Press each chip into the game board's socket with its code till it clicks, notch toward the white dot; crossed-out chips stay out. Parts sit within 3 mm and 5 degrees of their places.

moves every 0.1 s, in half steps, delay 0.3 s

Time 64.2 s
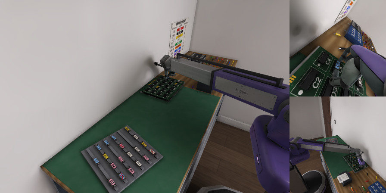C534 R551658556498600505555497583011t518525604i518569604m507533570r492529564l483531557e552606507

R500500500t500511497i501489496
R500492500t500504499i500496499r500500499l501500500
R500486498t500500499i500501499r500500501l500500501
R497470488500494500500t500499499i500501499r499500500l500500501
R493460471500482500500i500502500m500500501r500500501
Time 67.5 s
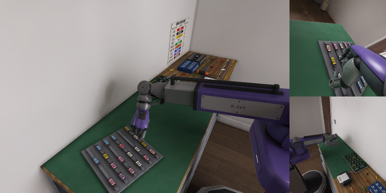C534 R499651387496600501497500400019t517521605i517574605m506536586r492532578l481532570e521598405

R464508379498424500500
R470516395498434500500
R483520436498460500500
R495520474498484500500
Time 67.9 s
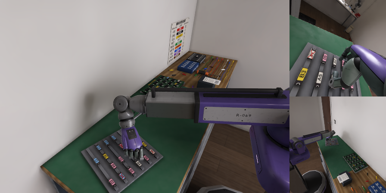C534 R490652361496600498552501414019t517521605i517574605m506536586r492532578l481532570e500599380

R502514498498496500500
hold
hold
hold
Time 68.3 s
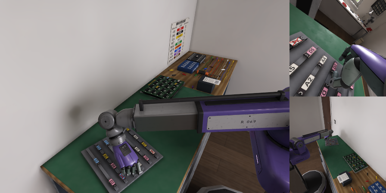C534 R488656352497600497567500426019t517521605i517574605m506536586r492532578l481532570e493603370

hold
hold
R502498504
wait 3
R502504504
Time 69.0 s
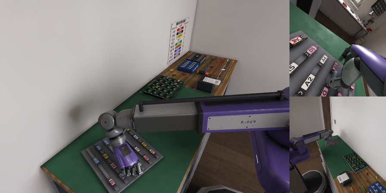C534 R488657352497600497567500426019t517521605i517574605m506536586r492532578l481532570e493603370

R502510504
R502512504
R502510502t500502499i500499500
Rt500505499i500495500
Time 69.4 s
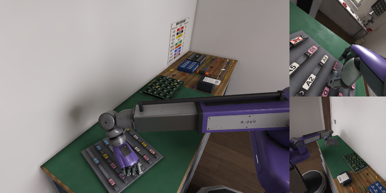C534 R488658352497600497567500426019t517521605i517574605m506536586r492532578l481532570e493604371

hold
Rt500504500i500495500
Rt500501500i500498499
Rt500503499i500496498m501499498r500499498l501500499
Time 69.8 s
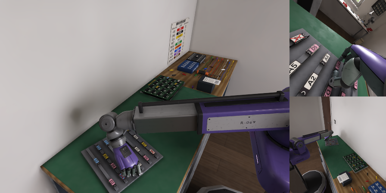C534 R488659353497600497567500426014t517524604i517571605m506536586r492532578l481532570e493605371

R502498502t501504498i501495498m501498497r500499496l501499497
R502490502m500498496l501499496
R504480504500502500500t500505499i501495499m500499496r500499496
R505466509500508500500t500506498i501493498m500499496r500499496l501500497
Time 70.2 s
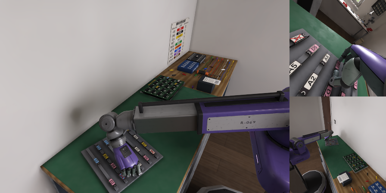C534 R488659353497600497567500426013t517525604i517569604m507535585r492531577l482532569e493605371

R509460523500518500500t500507498m500499496r500499496l501500497
R518468556500542500500i501491497m500499497r500499496
R530482589500564500500t500508497i501490496m500499497r500500496l501500498
R536492609500580498500t500509497m500500497
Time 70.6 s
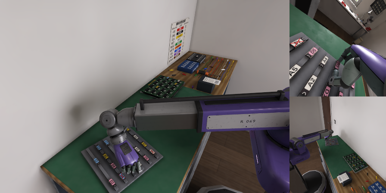C534 R488654355497600497562500422011t518525604i518569605m507534580r492530572l482531564e495600373

R537496613500582498500t500510496i502489495m500500497r500500497l501500498
R535498613500582498500t500511496i502488495r500500496
R537498613502582498500
R537500613502582498500t500512496i502487494m500499498r500500497l501500499
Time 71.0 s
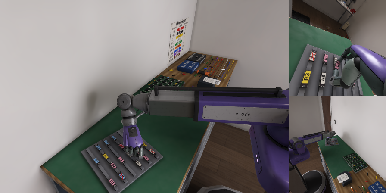C534 R495651374497600499516499401011t518525604i517569605m507533576r492530569l483531562e513598395

R537500615502582500500
R537500613500582500500t501514495i503486493m500499497r499500497l501500498
R539498614500582498500
R541498612500582498500
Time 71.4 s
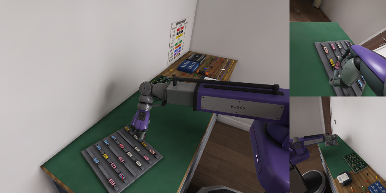C534 R502652397498600500458499409011t517525605i517569606m507533574r492529566l483531560e534598413

R541498614502582498500i502485492m500500498r500500498l501500499
R541498612502582500500
R541500614502582500500
R543500614502582500500
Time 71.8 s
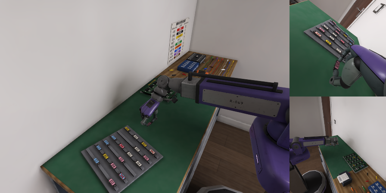C534 R511651420499600499415499447010t517525605i518569606m507532571r492529565l483531558e552598424

R543500614500584498500
R542500610500584500500
R542500608502582500500
R544500608502582500500
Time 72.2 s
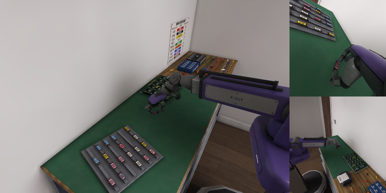C534 R520651444499600498400499504010t518525605i517569605m507532570r492529564l483531557e565598430

R544498610502582500500
R546500608502584498500
R544500606502584498500
R544500604502582500500
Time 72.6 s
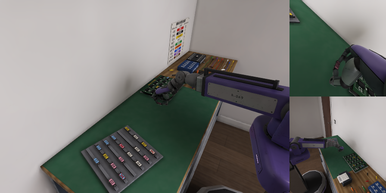C534 R529651466497600498419499558010t518525605i517569605m507532570r492529564l483531557e571598435

R546498604502582500500
R546498602502584500500
R548498603502584498500
R548500601504584498500t500514494
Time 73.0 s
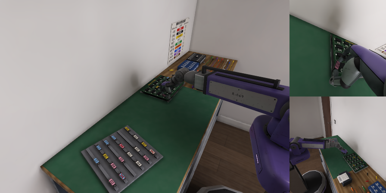C534 R539652487496600498464500593010t518525605i517569605m507532570r492529564l483531557e570598443

R547500597504582498500
R546500589504578498500
R543504576502568498500
R528510549502546498500
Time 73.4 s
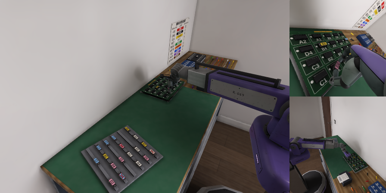C534 R549652507495600502522500598010t518525605i517569605m507532570r492529564l483531557e563599458

R515514525502524498500
R505512508
R500510500
hold
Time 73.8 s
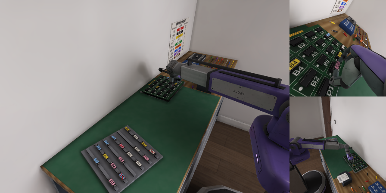C534 R555654518496600504554499584010t518525605i517569605m507532570r492529564l483531557e559601470

hold
hold
R502498500
hold
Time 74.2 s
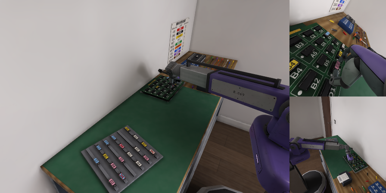C534 R555655518497600504555498584010t518525605i517569605m507532570r492529564l483531557e559602470

R502498498
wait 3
R500502500498500500500
R498504500496498500500
R500506500
R500506498
R502510498
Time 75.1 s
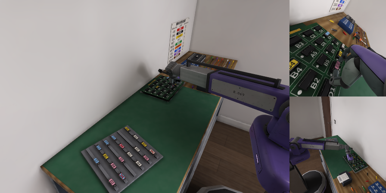C534 R555656518497600503554499584010t518525605i517569605m507532570r492529564l483531557e559602471

R500514498
R500518500t499514494
R500522500
R500522500
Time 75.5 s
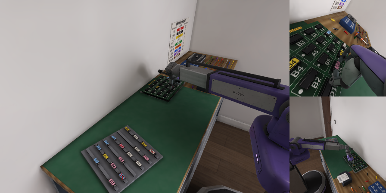C534 R555657518497600502554500584010t518525605i517569605m507532570r492529564l483531557e559604471

Rt501514495i503485494
hold
hold
R500510500
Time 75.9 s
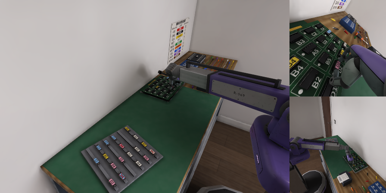C534 R555658518497600503554499584011t518525604i518569604m507532570r492529564l483531557e559605471

R500500500t500511497i501489496
R500494500t500504499i500496499l501500500
R498486498t500500499i500500499r500500501l500500501
R495472489500498500500t500499499i500501499r500500501l500500501
R487462471500494498500t500497500i500503500m500500502r500500501l500500502
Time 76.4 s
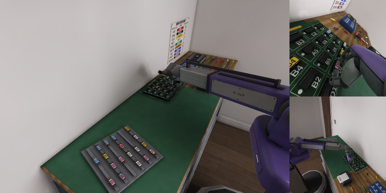C534 R555658518497600503554500584011t518525604i518569605m507532570r492529564l483531557e559604471

R471470435498484498500t499496501i499504501m500501508r500500503l500500505
R450484399498474498500i499504501m500502511r500499506l500500504
R442496378500470498500m500502511r499501509l500501508
R440498374500470498500m500503508l500501505
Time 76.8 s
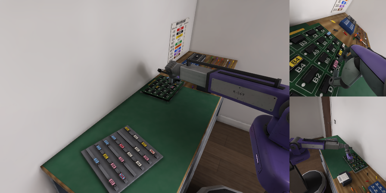C534 R552652512497600502549500587014t518523604i518571604m507532573r492529566l482531559e557599465

R439498372498470500500m500502505r499502506l500502507
R440498374498470500500l500500504
R440500376498470498500m499501502l500501504
R440500374498468498500r500501501
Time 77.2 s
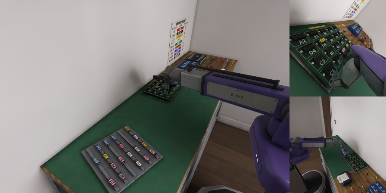C534 R539651487499600501530499595018t517522604i517574605m507535585r492530575l482532567e553598441

R440500374498468498500
R440498374498470498500
R438498374498470498500
R440500376498470500500
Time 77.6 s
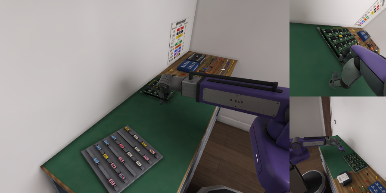C534 R527652461500600501509499600018t517522604i517574605m506536587r491532578l482532570e548598419

R440500374498470500500
R440500374498470498500
R438500374498468498500
R438500374498468498500
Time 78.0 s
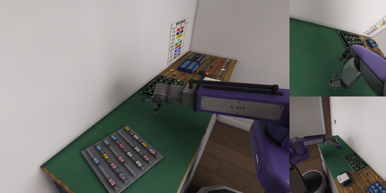C534 R514651436501600501488499599018t517522604i517574605m506536587r491532578l482532570e543598399

R438500374498470498500
R438498374498470500500
R438498374498468500500
R440498376498468498500
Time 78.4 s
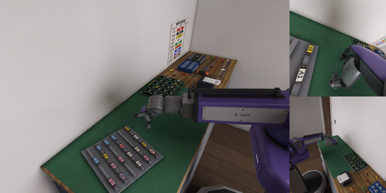C534 R501652411503600502467499594018t517522604i517574605m506536587r491532578l482532570e537598380

R438500374500470498500
R438500374500470500500
R443508386498472500500
R453516403498476500500
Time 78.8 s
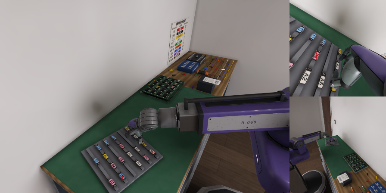C534 R488652385504600503447500585018t517522604i517574605m506536587r491532578l482532570e529598361

R471522441498484500500
R487522475
R498514496
hold
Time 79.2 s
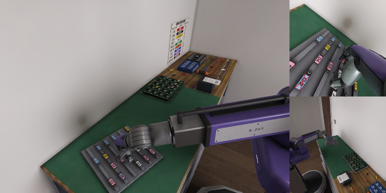C534 R478655365504600504434500575018t517522604i517574605m506536587r491532578l482532570e522600348

hold
R500498502500500500500
hold
R502502504
R502506504
R500510504
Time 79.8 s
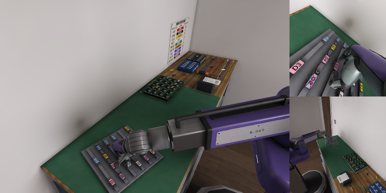C534 R478657365504600503434500575018t517522604i517574605m506536587r491532578l482532570e522602348

R500512504
R500508502t500503500i500497501
R502504502t500505500i500496501
Ri500495500
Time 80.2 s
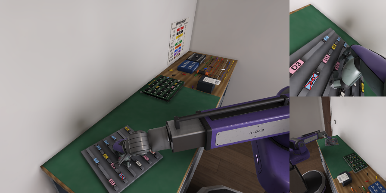C534 R477659365504600503434500575018t517522604i517574605m506536587r491532578l482532570e522604348

Ri500495500
Rt500500499i500497499
Rt500505498i501493497m501499497r500499496l501499498
R502494502t500503498i500496498m501498496l501499496
R502486502t501504498i501496499m500498496r500499496
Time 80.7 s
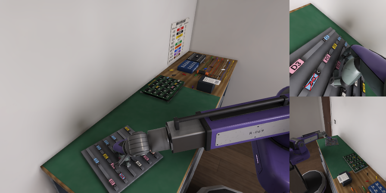C534 R477659365504600503434500575014t517525605i517571606m506536587r491532578l482532570e522604348

R505474506t501505498i501495499m500499496r500499496
R508462513500504500500i501494498r500499496l501500498
R521462542500512502500t500506499i501493498m500499497r500499496l501500498
R540474584498522502500t500507498i501492497m500499497r500499496l501500498
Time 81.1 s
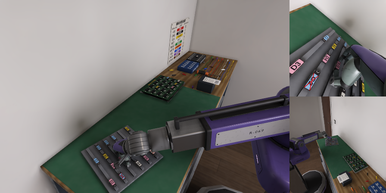C534 R478658365504600503434500575012t517525604i517570605m506534583r492531575l482531566e522602348

R555488615498528502500
R560494624498532502500t500509497i502490496m500500497r500500497l501500499
R562498626500534502500
R562500626500534502500t500510496i502489495m500500497r500500497l501500498
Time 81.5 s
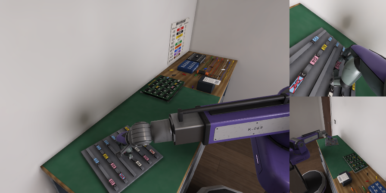C534 R483652377503600502442500581011t518525604i518569605m507533579r492530571l483531563e527598358

R562500626500534502500
R563498628502534502500t500512496i501487494m500499498r500500496l501500498
R563498628502534502500
R560500626502534502500t500513495i502486493m500499498r500500496l501500499
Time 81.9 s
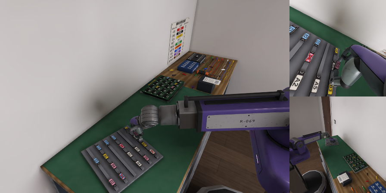C534 R496652402502600500462500593011t518525604i518569605m507533575r492529569l483531561e535598376

R560500626502534502500
R560500626502534502500t501514494i503485493m500500497r500500497l501500499
R563498628502534502500
R560498626502534502500
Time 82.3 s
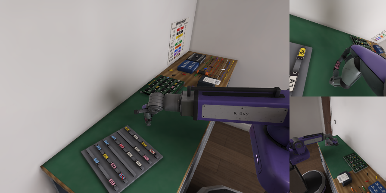C534 R508652427500600500485500599010t517525605i517569605m507532573r492529566l483531559e540598395

R560500626502532502500
R560500626502532502500
R562500626502534502500t500514494m500500499r499500498l500500499
R560498626502534502500
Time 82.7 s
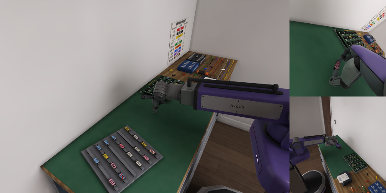C534 R521651452499600500508500600010t518525605i518569605m507533571r493529565l483531558e545598414

R560498626502534502500
R560498626504534502500
R558502620504532500500
R553504611502530500500
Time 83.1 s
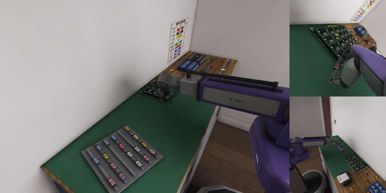C534 R534652478497600501531500595010t518525605i518569605m507533570r492529564l482531557e550598436

R540508588502524500500
R524512550502514500500
R510516519
R502512504
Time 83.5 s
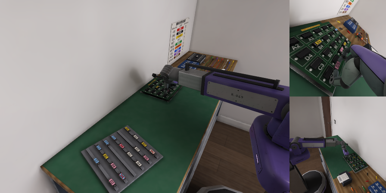C534 R545652501497600502551500586010t517525605i518569605m507533570r492529564l482531557e553599457

R500506502502500500500
R500502500
hold
hold
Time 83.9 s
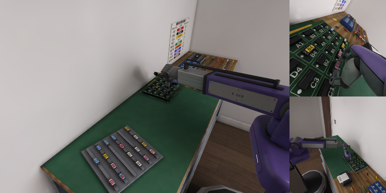C534 R547655505497600503554499584010t517525605i518569605m507533570r492529564l482531557e553602459

hold
hold
R502498500505500509500
R502500500508500517500
R502500498506500513500
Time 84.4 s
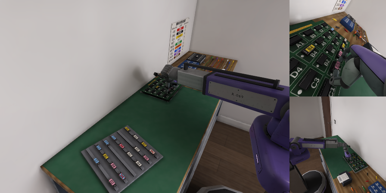C534 R547655505497600504554499584010t517525605i518569605m507533570r492529564l482531557e553602459

R500502500
R500504500
R502508500
R502510498
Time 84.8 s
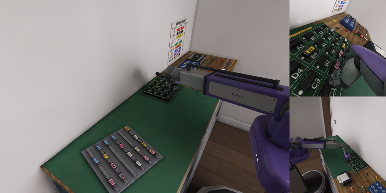C534 R547656506489599507554500584010t517525605i518569605m507533570r492529564l482531557e556602457

R500512500
R500516500
R500522500
hold
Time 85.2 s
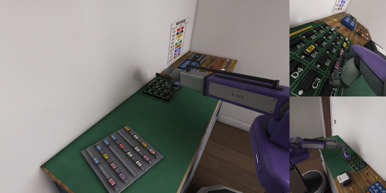C534 R547657506489599507554500584010t517525605i518569605m507533570r492529564l482531557e556604457

hold
R500518500
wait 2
R500510500
R500500500t500511497i501489496
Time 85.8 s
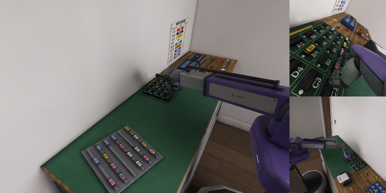C534 R547658506489599508554499584011t518525603i518569604m507533570r492529564l482531557e556605457

R500494500t500504499i500496499
R500486498t500500499i500500499r500500501
R497472488500496500500t500499499i500501499r500500501
R489462473500494500500t500497500i500503500m500500502r500500501l500500502
R473472435498486498500t499496501i499504501m500501508r499501505l500500506
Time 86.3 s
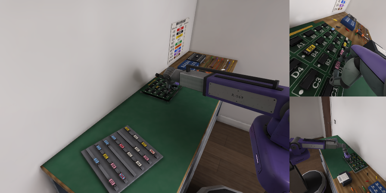C534 R547657506489599507554500584010t517526604i518569604m507533570r492529564l482531557e556604457

R457486400498478498500i499504501m500502509r499501506l500500505
R448496379498472498500m500502509l500501508
R446498373498472496500m500503508r500501503l500501504
R446498373498472496500m500502507r500501503
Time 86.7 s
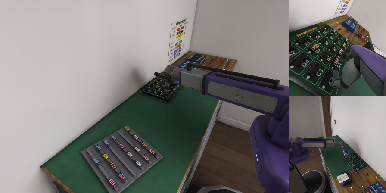C534 R541652494490599506546500589016t517522604i517573605m507533577r492530569l482531561e554599446

R446500373498472496500t500499500r500501503l501501502
R446500373498472498500r500501503l500501502
R446500375498472498500r500501503l500501502
R444498373498470496500l500501502
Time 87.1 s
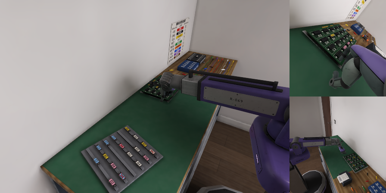C534 R530652468492600503528499596018t517522604i517574605m507536585r491531573l482532565e550598424

R444500373498470496500r500500503l500500504
R444500373498472496500
R446500375498472496500m500500501
R446500375498472496500
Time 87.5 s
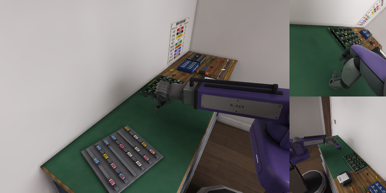C534 R518651442494600502508499600018t517522605i517574605m507536586r491532577l482532568e545598403

R446500373498470496500
R444500373498470498500
R444498373500472498500
R444498375500472496500
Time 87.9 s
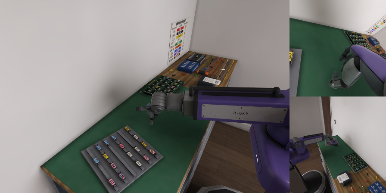C534 R507652417497600500489499599018t517522605i517574605m507536587r491532578l481532570e539598384

R444500375500472496500
R444500373498470496500
R444498373498470498500
R444498373500472498500
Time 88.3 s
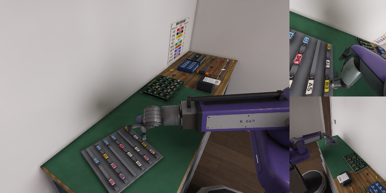C534 R495652392500600501469499595018t517522605i517574605m507536587r491532578l481532570e532598365

R446498375500472498500
R446498375500472496500
R446500377500472496500
R449508385500474498500
